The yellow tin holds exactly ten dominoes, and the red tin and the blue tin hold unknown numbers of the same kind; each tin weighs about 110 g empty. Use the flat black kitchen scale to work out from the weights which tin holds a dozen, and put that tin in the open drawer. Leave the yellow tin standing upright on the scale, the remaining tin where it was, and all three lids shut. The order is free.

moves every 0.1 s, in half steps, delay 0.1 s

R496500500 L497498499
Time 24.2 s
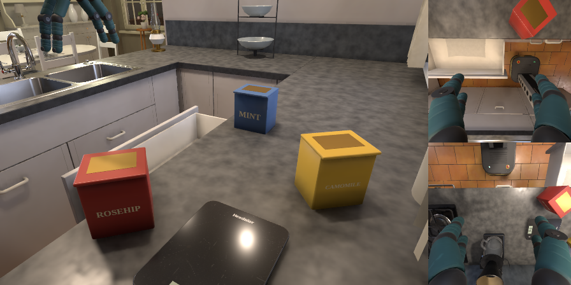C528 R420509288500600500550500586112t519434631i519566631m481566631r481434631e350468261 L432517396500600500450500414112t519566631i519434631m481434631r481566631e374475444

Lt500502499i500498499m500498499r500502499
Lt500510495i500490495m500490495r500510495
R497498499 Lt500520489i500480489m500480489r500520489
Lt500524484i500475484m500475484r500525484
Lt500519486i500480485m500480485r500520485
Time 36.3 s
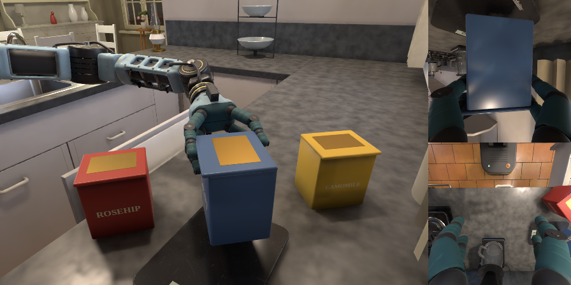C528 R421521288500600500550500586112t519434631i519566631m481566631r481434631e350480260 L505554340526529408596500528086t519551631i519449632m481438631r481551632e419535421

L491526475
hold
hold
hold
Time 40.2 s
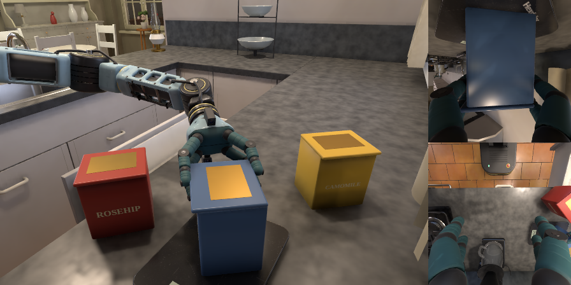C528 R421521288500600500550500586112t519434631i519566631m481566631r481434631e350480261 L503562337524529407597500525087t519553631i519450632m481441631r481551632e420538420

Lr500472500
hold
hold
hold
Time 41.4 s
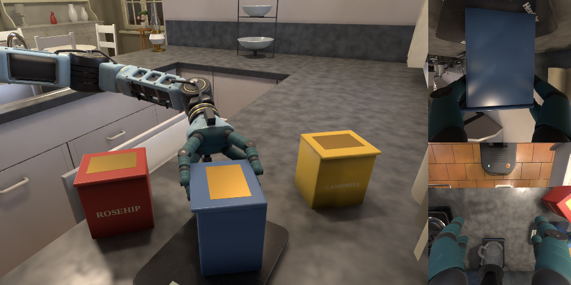C528 R420521288500600500550500586112t519434631i519566631m481566631r481434631e350480261 L503562337524529407597500525087t519553631i519450632m481440631r481551632e420538420

L496480502
L497460503
L499440518500496500500
L501434537500490500500
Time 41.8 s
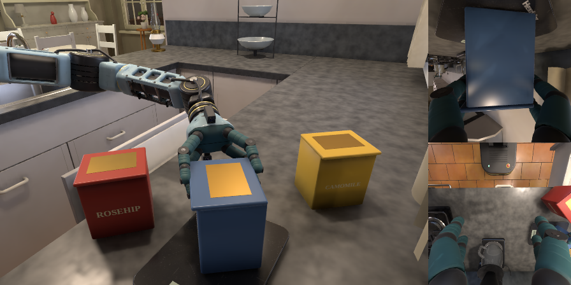C528 R421521288500600500550500586112t519434631i519566631m481566631r481434631e350480261 L503559338524529407597500525087t519553631i519450632m481440631r481550632e419536421

L506448569499482498500
L511470600497474499500
L517488630497466499500
L520498651500460500500
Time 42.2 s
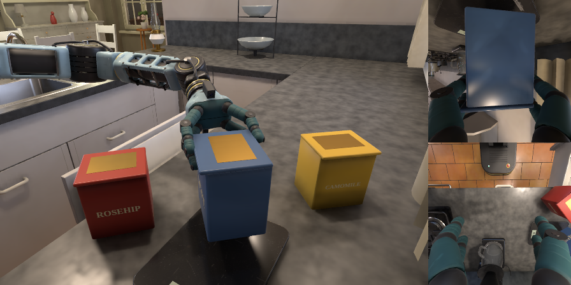C528 R420521288500600500550500586112t519434631i519566631m481566631r481434631e350480260 L504552347532529410594500533087t519552631i519450632m481440631r481550632e416533427

L522502661500458500500
L522502665500456500500
L522504667500456500500
L522504667500456500500
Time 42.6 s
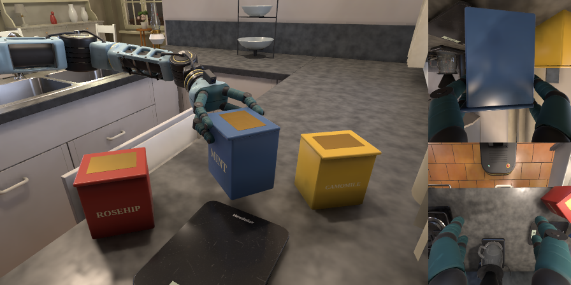C528 R421521288500600500550500586112t519434631i519566631m481566631r481434631e350480260 L509552376554529421583500556087t519552631i519450632m481440631r481550632e404526440

L524504666500456500500
L524504666502456499500
L524504666502454499500
L524502666502454499500
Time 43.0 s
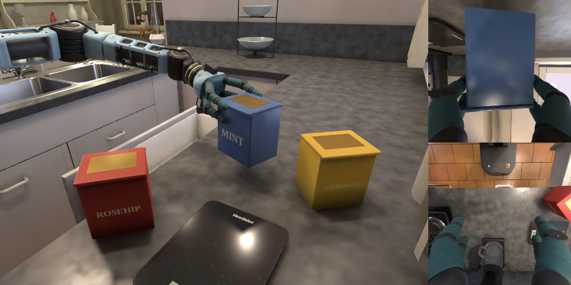C528 R421521288500600500550500586112t519434631i519566631m481566631r481434631e350480260 L514553404572529436566500575087t519552631i519450632m481440631r481550632e398521445

L522504667500454500500
L524502666500454500500
L523504664500454500500
L524504660500456500500
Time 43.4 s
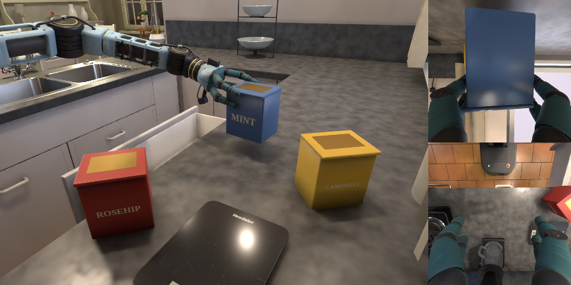C528 R421521288500600500550500586112t519434631i519566631m481566631r481434631e350480260 L518554432585529457545500589087t519552631i519450632m481440631r481550632e397520445

L521510644500460500500
L518516621500466500500
L511528585500476500500
L504536550500484500500
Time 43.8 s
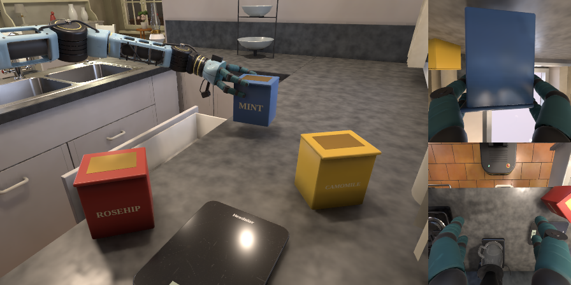C528 R421521288500600500550500586112t519434631i519566631m481566631r481434631e350480260 L522556453592529473528501596087t519552631i519450632m481440631r481550632e399523444

L501530522
hold
hold
hold
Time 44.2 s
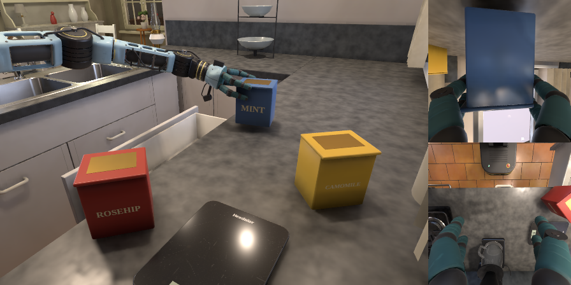C528 R421521288500600500550500586112t519434631i519566631m481566631r481434631e350480260 L523561460593529480521501598087t519552631i519450632m481440631r481550632e402526442

hold
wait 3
L494496496
hold
hold
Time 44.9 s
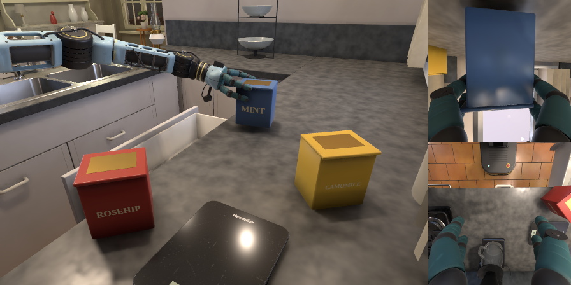C528 R421521288500600500550500586112t519434631i519566631m481566631r481434631e350480260 L523561460593529480521501598087t519552631i519450632m481440631r481550632e402526442

hold
hold
L495510498
L495522498
L495528498
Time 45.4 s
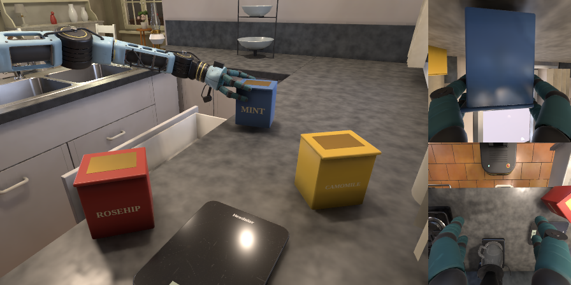C528 R421521288500600500550500586112t519434631i519566631m481566631r481434631e350480260 L523562460593529480521501598087t519552631i519450632m481440631r481550632e402526442

L497526497t499486501i501522500m501527502r501479501
L495516498t500495501i500507501m500509502r500493501
Lt500501500i500499500m500499500r500501500
Lt500503500i500497500m500497500r500503500
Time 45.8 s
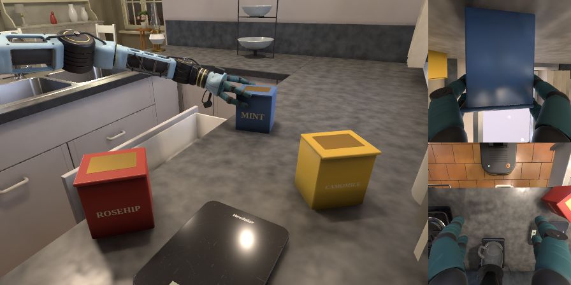C528 R421521288500600500550500586112t519434631i519566631m481566631r481434631e350480260 L523566460593529480521500598089t519553631i519448632m481438630r481551632e403529441

Lt500505500i500496500m500496500r500505500
Lt500517497i500481497m500485494r500520497
Lt500527490i500474491m500475486r500528490
Lt500520491i500479491m500482489r500522491
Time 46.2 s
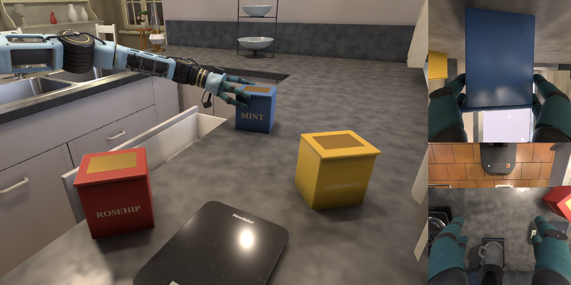C528 R421521288500600500550500586112t519434631i519566631m481566631r481434631e350480260 L523566460593529480521501598112t519570628i519432630m481425626r481568630e403529441

Lt500509495m500494496r500511494
Li500496497m500504502r500503497
hold
hold
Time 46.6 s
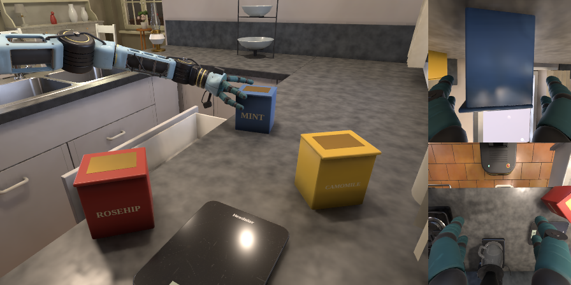C528 R420521288500600500550500586112t519434631i519566631m481566631r481434631e350480260 L523566460593529480521501598112t519579623i519421623m481420622r481578623e403529441

L483494501
L469488505
L441478510502500499500
L420470513t500495503i500504503m500505503r500497502
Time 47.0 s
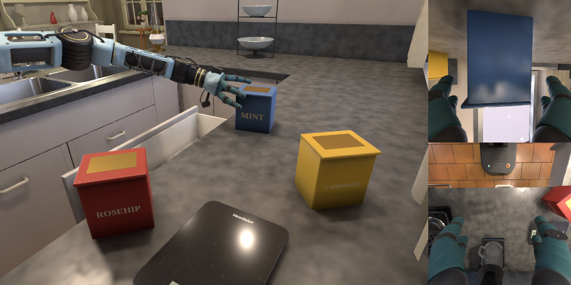C528 R421521288500600500550500586112t519434631i519566631m481566631r481434631e350480260 L519565460594529480521500598112t519579623i519421623m481421623r481578623e400524444

L418462507500496500500
L431460493500492500500
L468454466499484503500t500499501i500501501m500499500r500500501
L501450438500478504500t500496502i500506503m500505502r500497502
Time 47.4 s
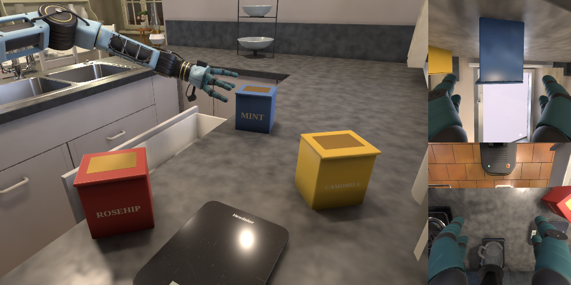C528 R420521288500600500550500586112t519434631i519566631m481566631r481434631e350480260 L509560461594529483517500598112t519575626i519425626m481425626r481576625e391514448

L516448406500474509500t499500500i500501500m500501500r500499501
L514446381500470511500m500501501e480534513
L493446359500470515500t500502499i500498499e487536510
L469448348502472519500m500499500e505528502
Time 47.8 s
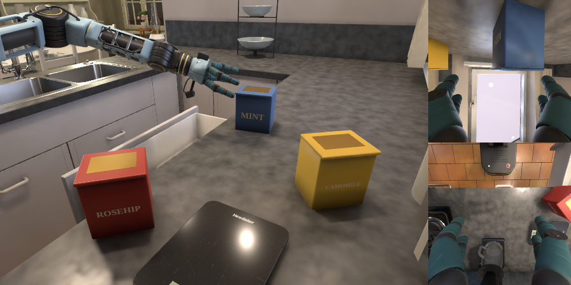C528 R421521288500600500550500586112t519434631i519566631m481566631r481434631e350481261 L512552446594534498502501600112t518574626i519427627m481426626r481575626e386513450

L446458345501474522500
L426472345500480524500
L412484348497484528500
L402492355498488529500
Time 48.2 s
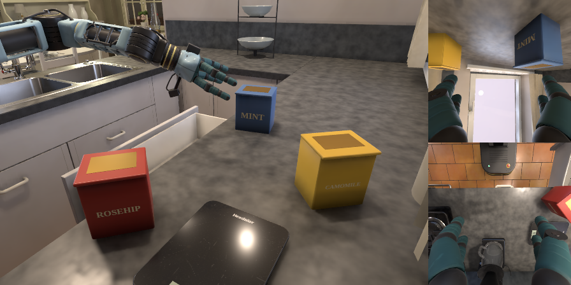C528 R420521288500600500550500586112t519434631i519566631m481566631r481434631e350480260 L502546418588546511487500599112t519575626i519426626m481426626r481575626e387517450

L394500361496490530500
L388506363496492530500
L385510367496494530500
L382514368496494530500
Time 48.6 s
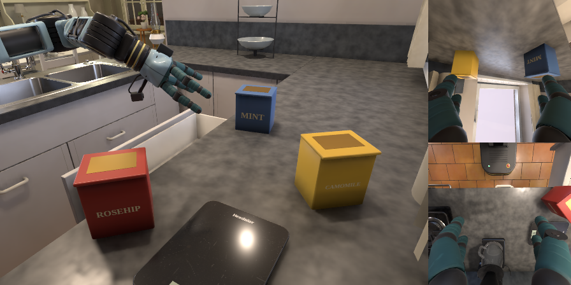C528 R420521288500600500550500586112t519434631i519566631m481566631r481434631e350480260 L485546396579560514482501598112t519575626i519426626m481426626r481575626e393518447

L382514370494494531500
L381516371494494531500
L381514371494496531500
L381514371494496531500e597530403
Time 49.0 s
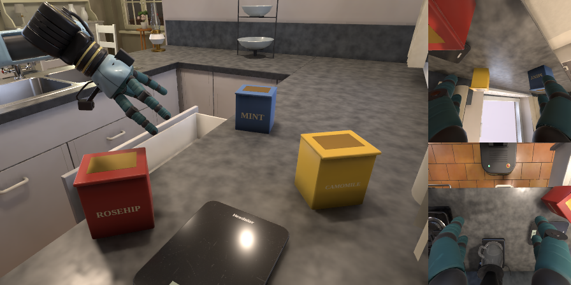C528 R421521288500600500550500586112t519434631i519566631m481566631r481434631e350480260 L466549375568572514478501598112t519575626i519426626m481426626r481575626e406523439

L383514372494496531500e595522387
L387514375496496530500e587504379
L399512389496496526500e571490386
L415510410497496523500e551476408
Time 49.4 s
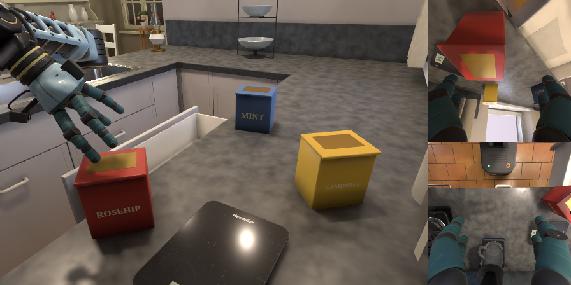C528 R421521288500600500550500586112t519434631i519566631m481566631r481434631e350480261 L448551355556582513476501597112t519575626i519426626m481426626r481575626e421525421

Re502502499 L436508434496496517500e531476432
L457506456497498514500e519478453
L474504474
L485502487
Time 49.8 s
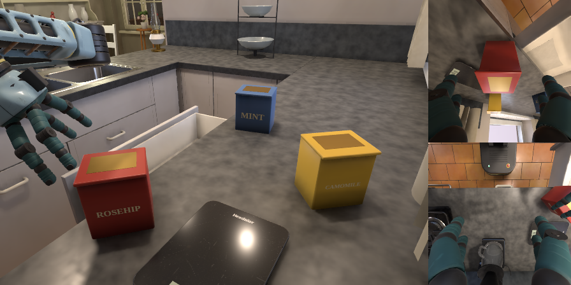C528 R420521288500600500550500586112t519434631i519566631m481566631r481434631e350480261 L440552346550586513474500597112t519575626i519426626m481426626r481575626e425521412

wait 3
L497500499
hold
hold
L500502500
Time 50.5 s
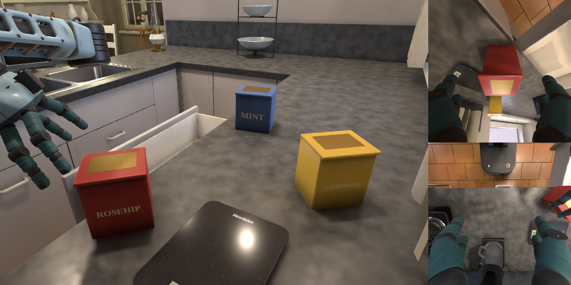C528 R420521288500600500550500586112t519434631i519566631m481566631r481434631e350480261 L439552345548587513474500597112t519575626i519426626m481426626r481575626e425521411

hold
hold
hold
L503510501e497494503
L511522504e495494513
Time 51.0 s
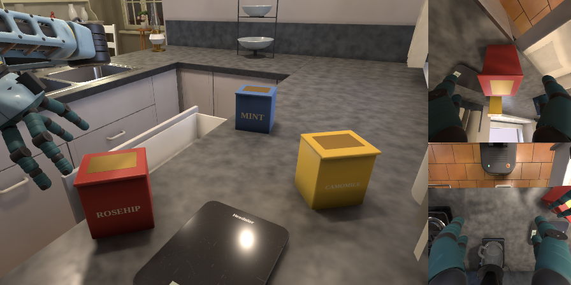C528 R421521288500600500550500586112t519434631i519566631m481566631r481434631e350480261 L440553345548587513474500597112t519575626i519426626m481426626r481575626e425521412

L523544507e493504523
L533562510e491516526
L535570511
L533568510t500497502i500503502m500503502r500497502
